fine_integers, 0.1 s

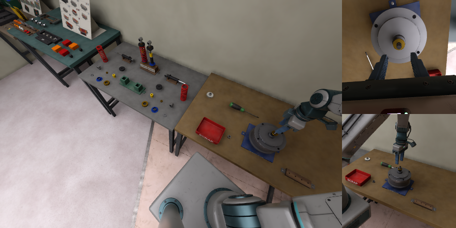R 535 -5 197, 0 1 -100, -100 -8 0, 46. Base. Head 44 60. Camera -28 196 791, 36 35 -87, 69 -72 0
53513,-482,19718,-23031,21288,143,4611,0,0,0,7610,10468

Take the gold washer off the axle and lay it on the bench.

53302,-1839,19704,-22757,21584,144,4611,173,1,189,7608,10468
